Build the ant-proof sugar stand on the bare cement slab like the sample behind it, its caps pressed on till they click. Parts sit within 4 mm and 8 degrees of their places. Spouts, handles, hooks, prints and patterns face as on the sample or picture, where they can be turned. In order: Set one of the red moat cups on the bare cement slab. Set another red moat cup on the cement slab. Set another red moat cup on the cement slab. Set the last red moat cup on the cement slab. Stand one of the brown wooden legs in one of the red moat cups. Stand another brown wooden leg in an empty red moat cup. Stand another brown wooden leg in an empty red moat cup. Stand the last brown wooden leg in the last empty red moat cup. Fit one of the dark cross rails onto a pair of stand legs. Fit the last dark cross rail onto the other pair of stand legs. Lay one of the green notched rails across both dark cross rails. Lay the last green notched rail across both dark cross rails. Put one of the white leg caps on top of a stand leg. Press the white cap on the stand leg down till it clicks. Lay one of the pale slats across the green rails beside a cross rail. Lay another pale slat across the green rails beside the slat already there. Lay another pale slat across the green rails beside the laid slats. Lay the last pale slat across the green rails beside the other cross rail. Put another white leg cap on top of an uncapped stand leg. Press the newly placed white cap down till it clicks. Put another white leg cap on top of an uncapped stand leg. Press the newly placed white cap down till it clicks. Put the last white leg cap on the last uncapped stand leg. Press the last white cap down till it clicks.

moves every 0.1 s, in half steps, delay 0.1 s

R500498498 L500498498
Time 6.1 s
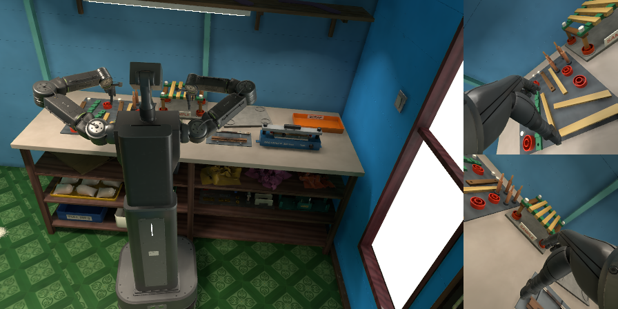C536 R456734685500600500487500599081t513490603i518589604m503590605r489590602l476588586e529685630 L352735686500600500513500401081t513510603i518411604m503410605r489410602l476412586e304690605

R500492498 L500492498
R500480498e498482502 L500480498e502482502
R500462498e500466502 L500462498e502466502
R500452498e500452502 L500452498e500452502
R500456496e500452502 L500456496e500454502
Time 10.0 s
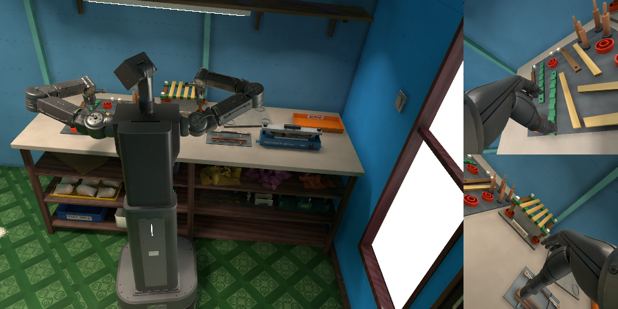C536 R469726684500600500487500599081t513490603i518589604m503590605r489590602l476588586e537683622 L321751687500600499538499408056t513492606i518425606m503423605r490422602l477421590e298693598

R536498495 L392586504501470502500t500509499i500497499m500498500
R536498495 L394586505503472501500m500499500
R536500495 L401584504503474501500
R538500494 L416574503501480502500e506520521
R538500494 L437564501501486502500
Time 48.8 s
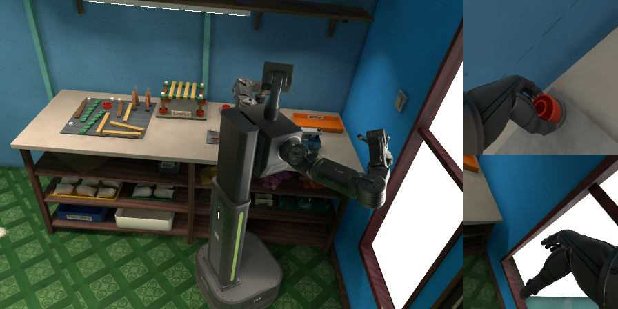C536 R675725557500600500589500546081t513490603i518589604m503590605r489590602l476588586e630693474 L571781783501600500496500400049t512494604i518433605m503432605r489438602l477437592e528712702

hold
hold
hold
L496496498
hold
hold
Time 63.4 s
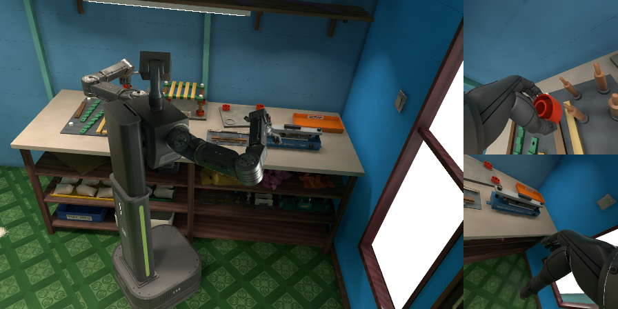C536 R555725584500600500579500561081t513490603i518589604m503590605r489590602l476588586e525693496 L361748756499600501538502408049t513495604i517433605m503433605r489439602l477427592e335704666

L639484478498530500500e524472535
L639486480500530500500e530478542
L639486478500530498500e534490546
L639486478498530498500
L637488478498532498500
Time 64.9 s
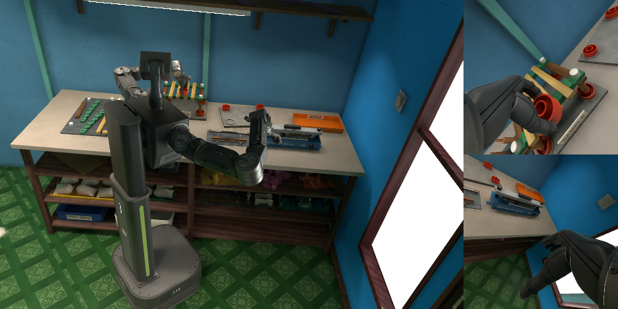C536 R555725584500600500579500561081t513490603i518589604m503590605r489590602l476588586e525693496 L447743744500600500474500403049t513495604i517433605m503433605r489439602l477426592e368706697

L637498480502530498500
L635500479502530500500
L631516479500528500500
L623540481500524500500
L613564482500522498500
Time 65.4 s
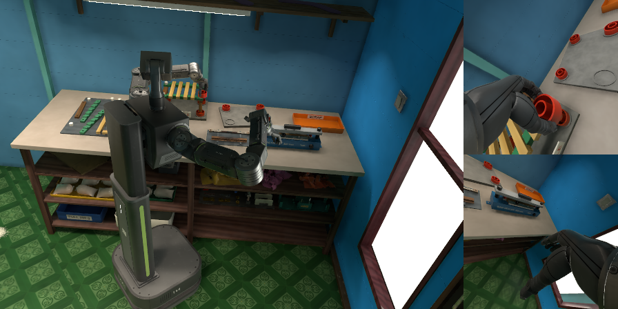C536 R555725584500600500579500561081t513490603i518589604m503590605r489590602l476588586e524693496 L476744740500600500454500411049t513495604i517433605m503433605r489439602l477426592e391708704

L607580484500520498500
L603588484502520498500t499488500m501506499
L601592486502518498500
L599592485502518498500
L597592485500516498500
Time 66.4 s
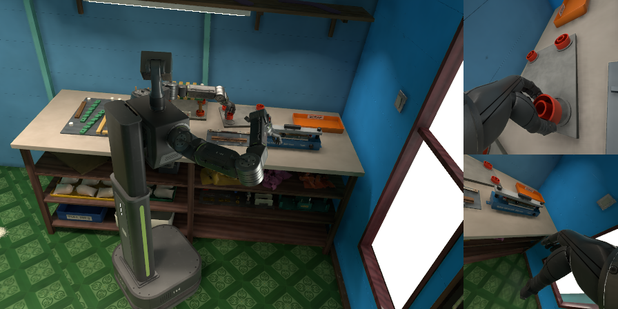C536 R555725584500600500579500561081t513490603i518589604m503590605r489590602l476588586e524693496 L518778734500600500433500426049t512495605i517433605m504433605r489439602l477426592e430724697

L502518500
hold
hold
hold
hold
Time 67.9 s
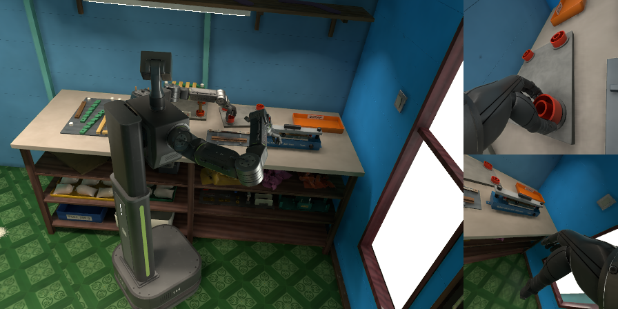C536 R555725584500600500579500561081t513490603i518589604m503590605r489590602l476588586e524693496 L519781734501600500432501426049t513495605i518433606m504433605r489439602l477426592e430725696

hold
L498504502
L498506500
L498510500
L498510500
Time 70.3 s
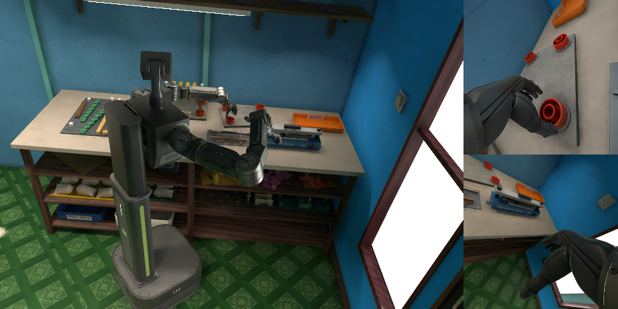C536 R555725584500600500579500561081t513490603i518589604m503590605r489590602l476588586e524693496 L519778735500600501432501426065t512500605i518422606m503422605r489422602l477421590e431724696

hold
L482482503t500496500i500504500m500505500r500505500l500504502e483488509
L466466508e465478518
L443448515t500496500m500505500r500505500l500504501
L427438520498498500500t500496500i500504500m500505500r500505500l500505500
L410430525t500496500i500504500l500504500
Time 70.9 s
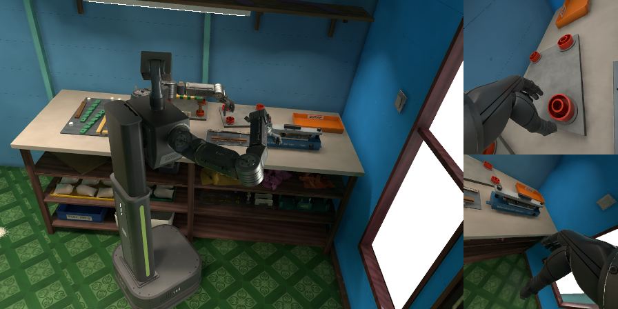C536 R555725584500600500579500561081t513490603i518589604m503590605r489590602l476588586e524693496 L513772736500600501432501426056t513495605i518426606m503427605r489427602l477426592e425721699

L400422531498496500500t500496500
L392418530t500499500i500500499
L388418532500496500500t500494500i500502500m500502500
L386422532500496500500t500501500i500501500m500501500
L382432534500496500500t500495499i500503500m500502499
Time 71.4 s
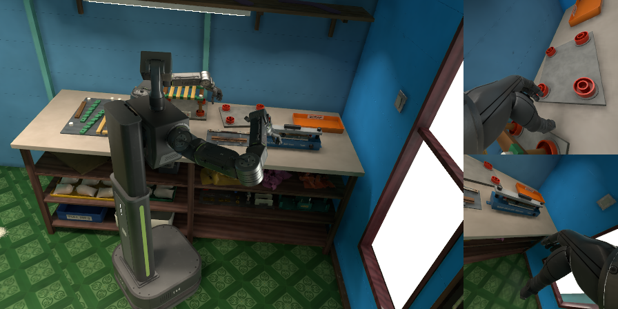C536 R555725584500600500579500561081t513490603i518589604m503590605r489590602l476588586e524693496 L492756743500600501434501425047t513490605i518430605m504431606r489431602l477429592e405714704

L376448535498496500500t500501500i500501500m500499500
L370464537498494500500
L366478539
L364488539500494502500
L364494539500494502500
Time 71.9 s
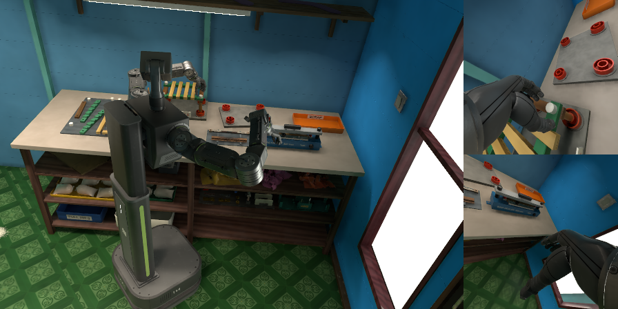C536 R555725584500600500579500561081t513490603i518589604m503590605r489590602l476588586e524693496 L462747752500600501437501422047t512491605i518431605m504431605r489431602l477429592e379709701

L366498539
L366498539500494500500
L366498539500494500500
L366496537500494500500
L366498537500494500500
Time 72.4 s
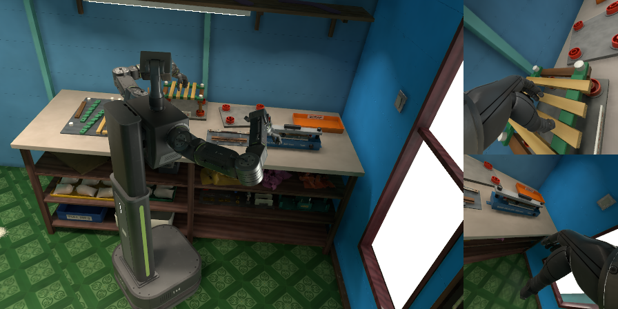C536 R555725584500600500579500561081t513490603i518589604m503590605r489590602l476588586e525693496 L437747759500600500440501420047t512491605i518431605m504431605r489431602l477429592e365706695

L366498537
L364498539500494500500
L366498539e461494474
L366500537500494502500
L368506537
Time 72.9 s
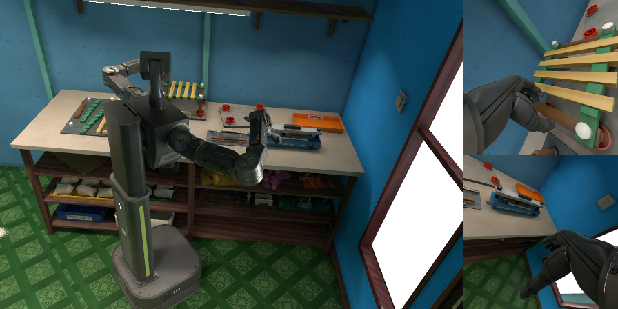C536 R555725584500600500579500561081t513490603i518589604m503590605r489590602l476588586e525693496 L406747769501600500444501417047t512491605i518431605m504431605r489431602l477429592e352702687

L374514535500496502500
L394520528500496500500
L421526522
L449528511
L472526506
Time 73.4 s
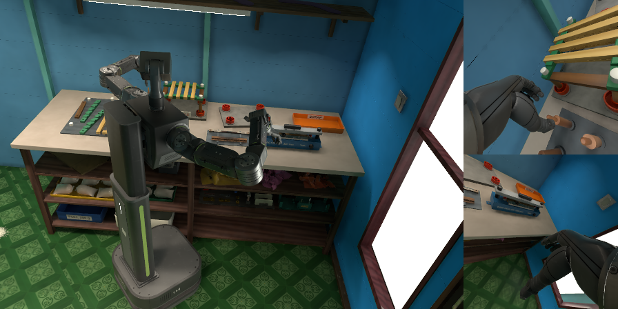C536 R555725585500600500579500561081t513490603i518589604m503590605r489590602l476588586e525693496 L385751775500600500445500416047t512491605i518431605m504431605r489431602l477429592e351703685

L486518501
hold
hold
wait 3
L500498496
L502498496
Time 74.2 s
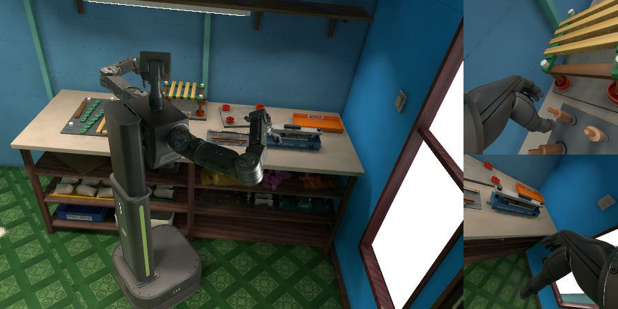C536 R555725585500600500579500561081t513490603i518589604m503590605r489590602l476588586e525693496 L383754775500600500446500416047t512491605i518431605m504431605r489431602l477429592e351703685

L502498496
L502498496
hold
hold
hold
L500528498t500496500i500505500m500505500r500505500l500505500
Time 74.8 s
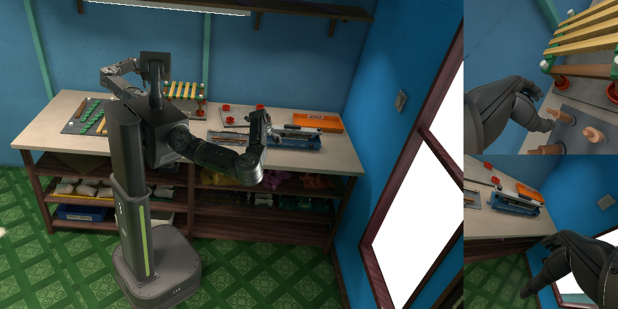C536 R555725584500600500579500561081t513490603i518589604m503590605r489590602l476588586e525693496 L384754775500600500446500416047t512491605i518431605m504431605r489431602l477429592e351703685

L500558498500498500500
L500576498t500495500i500505500m500505500r500505500l500505500
L498572498t500495500i500505500m500506500r500505500l500505500
L498556498i500505500m500505500r500505500l500505500
L498542498t500496500i500505500m500506500r500505500l500505500
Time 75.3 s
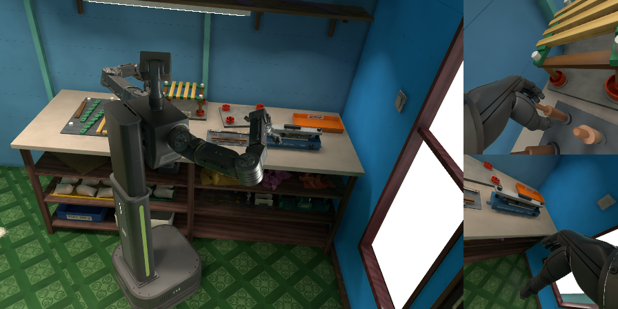C536 R555725585500600500579500561081t513490603i518589604m503590605r489590602l476588586e525693496 L384766775500600500446500416035t513485605i518438605m504438606r489437602l477436592e353704687

L500524498t500495500i500505500m500506500r500505500l500505500
L500510498t500495500i500505500m500506500r500505500l500505500
Lt500495500i500505500m500506500r500505500l500505500
Lt500494500i500505500m500506500r500505500l500505500
Lt500495500i500505500m500506500r500505500l500505500
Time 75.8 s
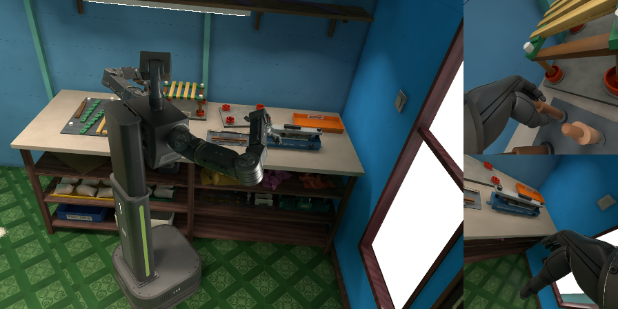C536 R555725585500600500579500561081t513490603i518589604m503590605r489590602l476588586e525693496 L384771775500600500446500416022t513479605i518445605m504446606r489444602l477443592e353705688

Lt500495500i500506500m500506500r500505500l500505500
Lt500500499i500506500m500501499r500505500l500505500
L500496498t500494498i500502499m500502498r500507500l500507500
L500480498t501489497i500502498m500503498
L502458496t501485496i500503498m500504499
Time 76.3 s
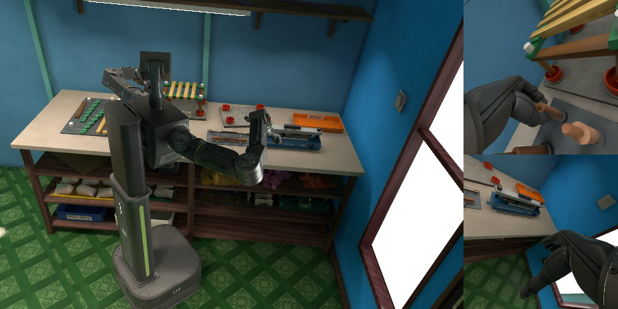C536 R555725584500600500579500561081t513490603i518589604m503590605r489590602l476588586e525693496 L384770775500600500446500416016t513478605i518450606m503449605r489453602l476452592e353705687

L508434494t501489498
L519416491500502500500t500490498
L533398488t500492498i499506499m500506498
L545384482500504500500
L555376481t500490497i499506498
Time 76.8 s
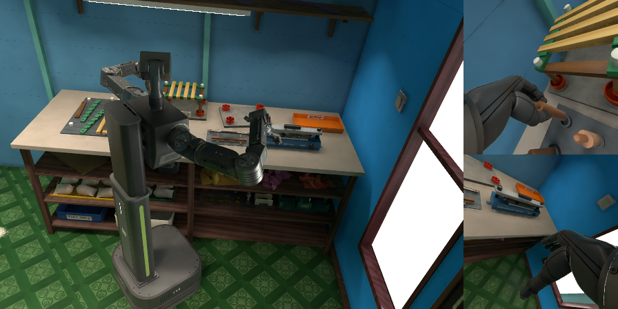C536 R555725584500600500579500561081t513490603i518589604m503590605r489590602l476588586e525693496 L386757774500600500446500416014t513475605i518449606m503448606r489455602l476454592e351703685

L561374479500504500500t500488497i500506498
L576384474500504500500t500487496i500507497
L590400469500506500500m501506497
L608430464500508498500
L620456461500510498500i499506498
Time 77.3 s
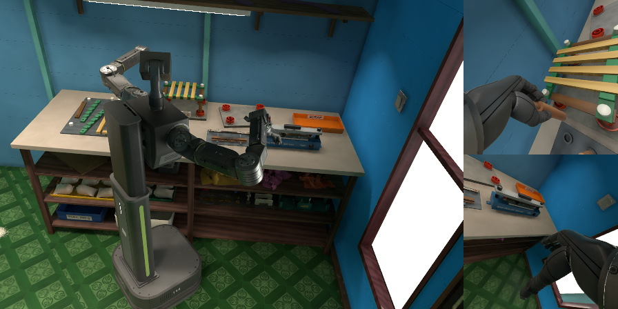C536 R555725584500600500579500561081t513490603i518589604m503590605r489590602l476588586e525693496 L403731769500600500443500418014t513475604i518449605m503449606r489455602l476454592e354701688

L631480457500510500500
L635492457500510500500
L635498455500510500500
L635498455500512498500e564510536
Re500496502 L635498455500512498500e570506536
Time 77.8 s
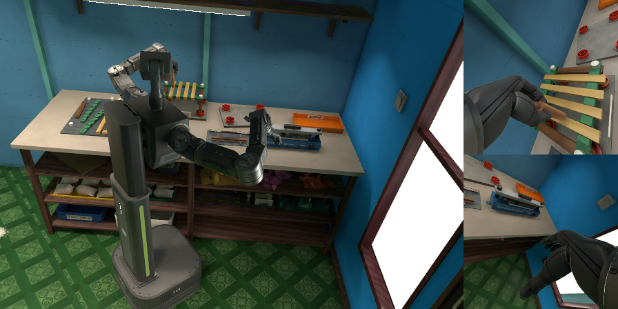C536 R555725584500600500579500561081t513490603i518589604m503590605r489590602l476588586e525693496 L428727762499600500438500422014t513475604i518449605m503449606r489455602l476454592e362703693

L635498455500512498500
L635498455500512500500t499489497
L635498455500512500500t499491498i500505499m501505498
L635500455500512500500
L635502457500512498500
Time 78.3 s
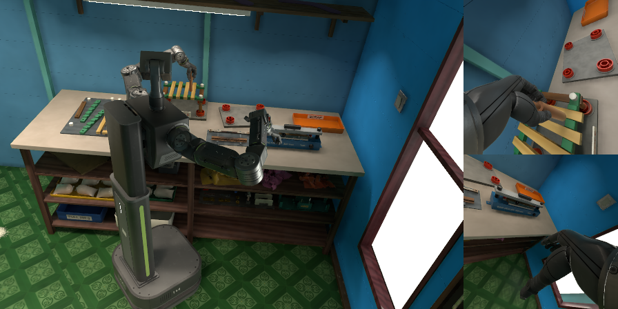C536 R555725584500600500579500561081t513490603i518589604m503590605r489590602l476588586e524693496 L457727753499600500431499428014t513476604i518449605m503449606r489455602l476454592e378705701

L633514457500510498500m500505498e599506517
L629530457500510498500e596506511
L622548459500510500500t500489497i499505498
L618562460500510500500t500488497m500506498
L612572462500508500500t500487496i499506497
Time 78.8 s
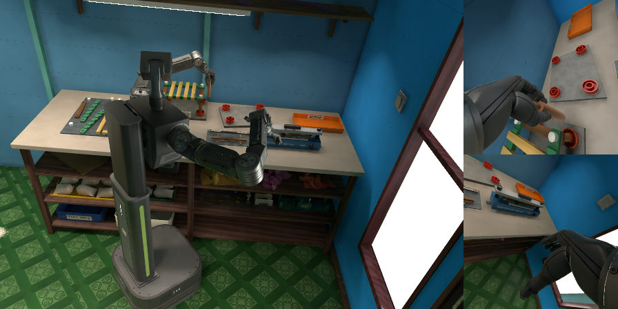C536 R555725584500600500579500561081t513490603i518589604m503590605r489590602l476588586e524693496 L485732744500600499426499433014t513476605i518450606m503449606r489455602l476454592e399707705

L610578464500508498500i500506498
L608580466502508498500m501506497
L602578468502506498500
L584572473502504498500
L563560477500504498500
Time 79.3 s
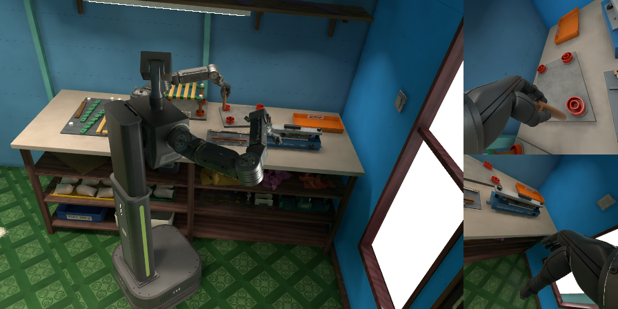C536 R555725584500600500579500561081t513490603i518589604m503590605r489590602l476588586e524693496 L512750736499600499421499438014t513475604i518449605m503449606r489455602l476454592e422714701

L539550486
L520538493
L506524496t500490497i499506498
Lt500492498i499505499
Lm500506498
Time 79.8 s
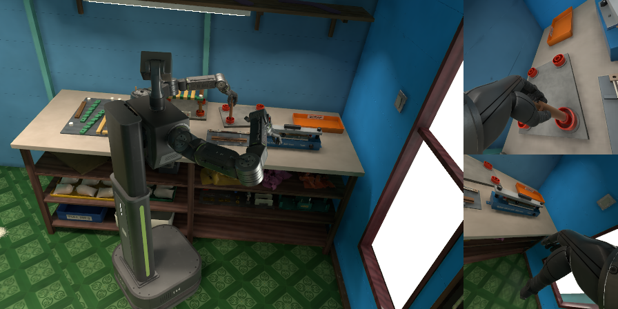C536 R555725584500600500579500561081t513490603i518589604m503590605r489590602l476588586e524693496 L519758734500600499421499439014t513475604i518449605m503449606r489455602l476454592e428718699

Lt500491498
hold
hold
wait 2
L496498502
hold
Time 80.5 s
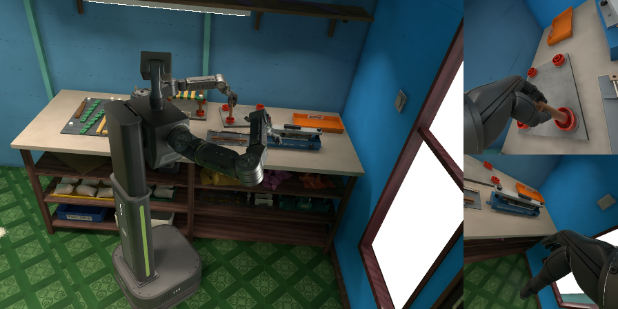C536 R555725584500600500579500561081t513490603i518589604m503590605r489590602l476588586e524693496 L519759734500600499421500439014t513476605i518450606m503449606r489455602l476454592e427718699

hold
hold
L496502500502500498500
L498506500504500498500
L498514500
L498516498
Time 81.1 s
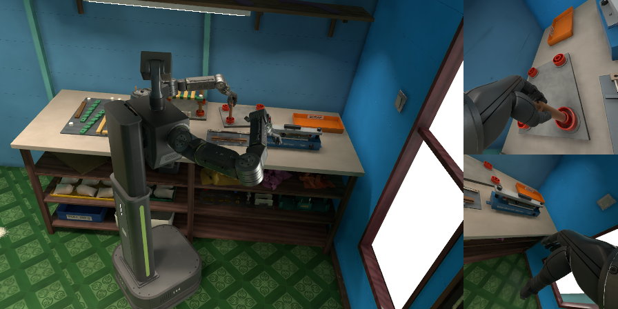C536 R555725584500600500579500561081t513490603i518589604m503590605r489590602l476588586e524693496 L519759734501600500421501439014t513476605i518450606m503449606r489455602l476454592e427718699

L498514498
hold
hold
hold
hold
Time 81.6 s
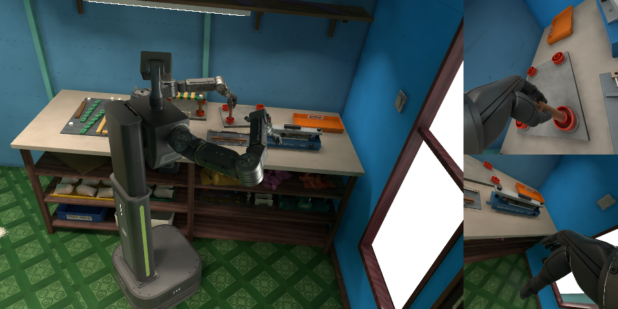C536 R555725584500600500579500561081t513490603i518589604m503590605r489590602l476588586e524693496 L519762734501600501421501439014t513476605i518450606m503449606r489455602l476454592e427719699

L498508500
L498518500
L498522500
L496520500
L496518498e500504498
L496514498e500502498
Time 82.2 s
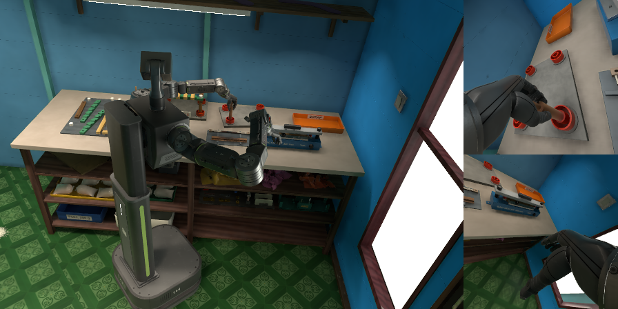C536 R555725584500600500579500561081t513490603i518589604m503590605r489590602l476588586e524693496 L519765734501600501421501439014t513476605i518450606m503449606r489455602l476454592e427721699

L498508500e504500498
L498504500e504500498
hold
hold
hold
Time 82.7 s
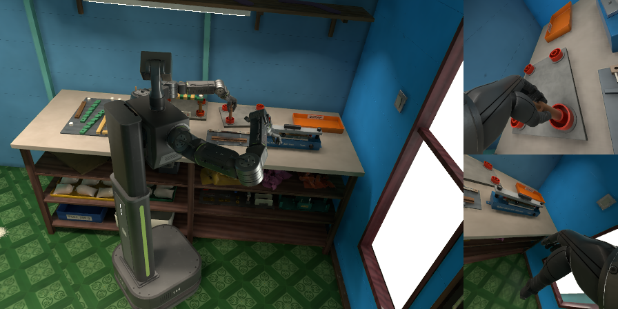C536 R555725584500600500579500561081t513490603i518589604m503590605r489590602l476588586e524693496 L519767734501600501421501439016t513477605i518449606m503449606r489455602l476454592e427721699

Lt500495499i500502499m500503499
L498500500t500499500i500501500m500501500
Lt500501500i500499500m500499500r500499500l500499500
L498498498t500502500i500498500m500498500r500498500l500498500
L498492498t500502500i500497500m500497500r500497500l500497500
L498484498t500503500i500497500m500497500r500496500l500496500
L498470500t500507500i500491500m500491500r500487500l500491500
L496456500t500511500i500487500m500487499r500483500l499484501
L494438500t500511500i500486500m500486499r500485500l500482500
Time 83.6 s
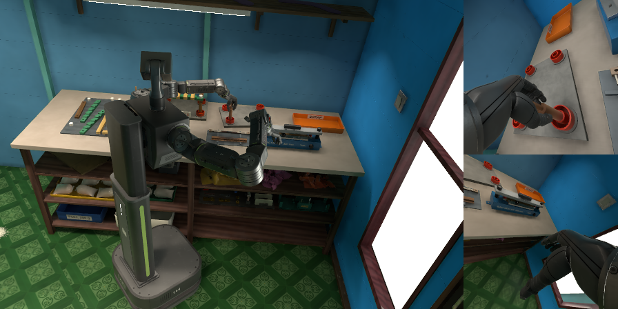C536 R555725584500600500579500561081t513490603i518589604m503590605r489590602l476588586e524693496 L519763734501600501421501439032t512484605i518440606m503440606r489444602l476444592e427719699

L486426501t500507499r500489500
L457428510500496500500r500492500l501491499
L425438520500490500500m501499500
L392458528500486500500
L374472531500482500500e391484520
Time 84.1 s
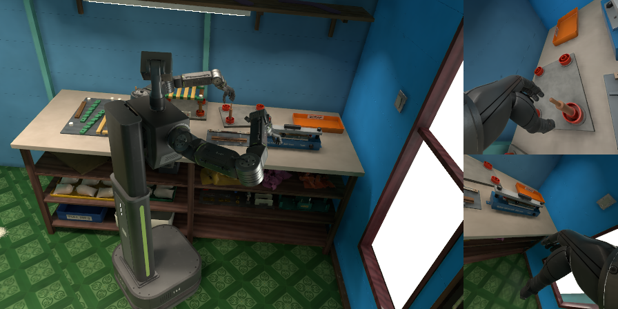C536 R555725584500600500579500561081t513490603i518589604m503590605r489590602l476588586e524693496 L511751736501600501423502437047t512491604i518431606m503430605r489431602l477429592e421715701

L364482535498480500500
L362484534498480500500
L362488534498478502500
L360490534498478502500
L360492536498476502500
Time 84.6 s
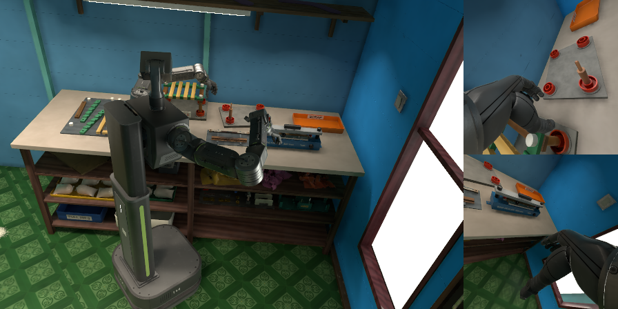C536 R555725584500600500579500561081t513490603i518589604m503590605r489590602l476588586e524693496 L480747744501600501434502425047t512491604i518431606m504431605r489430602l477429592e392712704

L360494536500476500500
L362498536500476500500
L362498534500476500500
L362500534498476502500
L362498534498476502500
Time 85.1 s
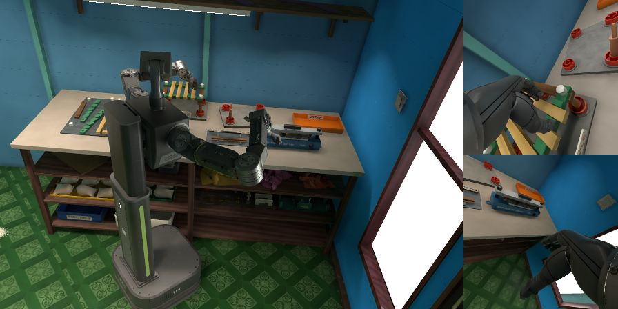C536 R555725584500600500579500561081t513490603i518589604m503590605r489590602l476588586e524693496 L454746752501600501447502415047t512491604i518431606m504431605r489430602l477429592e374709699

L362498534500476502500
L362498534500476502500
L362498534500476502500
L364498535500476500500
L364498535500474500500
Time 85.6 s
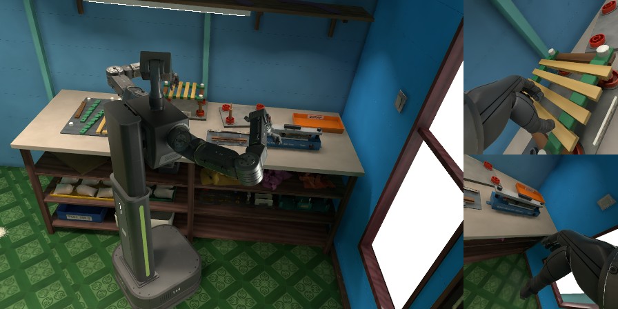C536 R555725584500600500579500561081t513490603i518589604m503590605r489590602l476588586e524693496 L424746759500600501462501407047t512491604i518431606m504431605r489430602l477429592e358704691

L362500534500476500500e456484464
L362500534500476502500e462490466
L362504534500478502500
L364506535500478502500
L364510535500478500500
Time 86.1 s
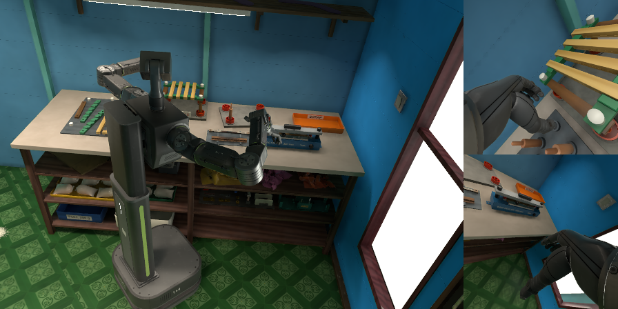C536 R555725584500600500579500561081t513490603i518589604m503590605r489590602l476588586e525693496 L395747767500600500479500402047t512491604i518431606m504431605r489430602l477429592e348700683

L366510533500480500500
L372512531500482500500
L388514526500484502500
L413518521502488502500
L443522513502492502500
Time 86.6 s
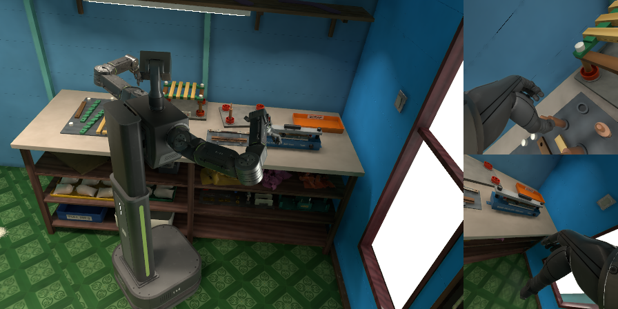C536 R555725584500600500579500561081t513490603i518589604m503590605r489590602l476588586e525693496 L369750774500600499492499400047t512491604i518431606m504431605r489430602l477429592e345699680

L466522506
L484516501
hold
hold
hold
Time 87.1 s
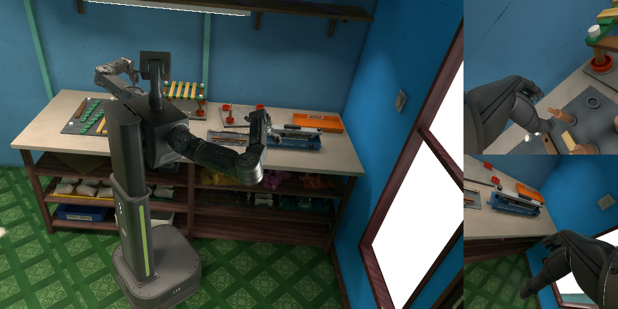C536 R555725584500600500579500561081t513490603i518589604m503590605r489590602l476588586e525693496 L363754776500600500495500400047t512491604i518431606m504431605r489430602l477429592e346700680

hold
hold
hold
L502498496
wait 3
L498528498500498500500t500496501i500503500m500503500r500503500l500503500
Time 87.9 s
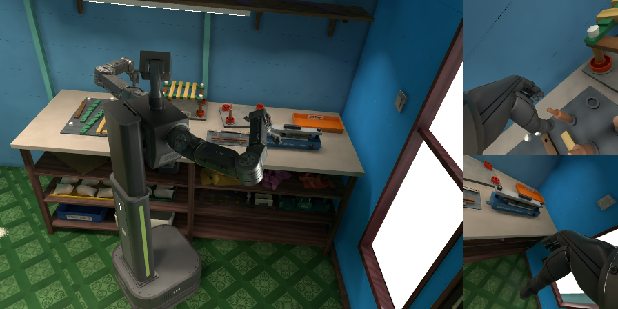C536 R555725584500600500579500561081t513490603i518589604m503590605r489590602l476588586e525693496 L363754776500600500495500400047t512491604i518431606m504431605r489430602l477429592e346699680

L500558498t500494501i500505500m500505500r500505500l500506500
L500574498m500505500
L500572498t500495500i500506500m500505500r500505500l500505500
L500558498t500495500i500506500m500505500r500505500l500505500
L498542496i500506500m500505500r500505500l500506500
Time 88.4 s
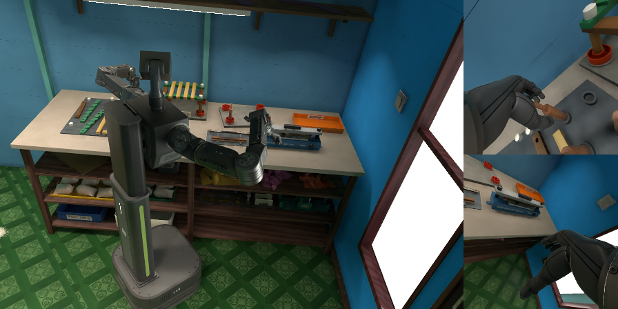C536 R555725585500600500579500561081t513490603i518589604m503590605r489590602l476588586e525693496 L363767776500600500496500400033t513484605i518438606m504437605r489437602l477436592e348701683

L500522496t500495500i500507500m500505500r500505500l500505500
Lt500495500i500507500m500505500r500505500l500505500
L500502498t500495500i500507500m500505500r500505500l500505500
Lt500495500i500507500m500505500r500505500l500505500
Lt500495500i500507500m500505500r500505500l500505500
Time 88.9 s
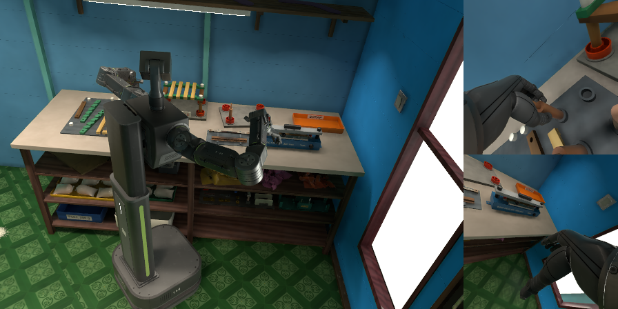C536 R555725584500600500579500561081t513490603i518589604m503590605r489590602l476588586e525693496 L363771776500600500496500400018t513477605i518448606m504445605r489445602l476444592e349702683

Lt500499500i500502500m500505500r500505500l501505500
Li500501499m500505500r500505500l501505500
L498494498t500495499i499505499m500501500r500507500l500507500
L498478498t501489497i499508498m500500499r500507500l500506500
L500458498t501486497i499508498m500501499
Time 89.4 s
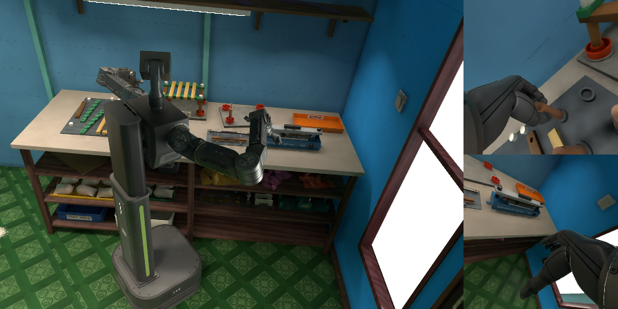C536 R555725584500600500579500561081t513490603i518589604m503590605r489590602l476588586e525693496 L363770776500600500496500400016t512478605i518450606m504448606r489452602l477452592e349702683

L500434498
L500412496i500508497m500503498
L500390496e485490483
L500372498i500509497m500504498e489494487
L498368498t502488496i499509497
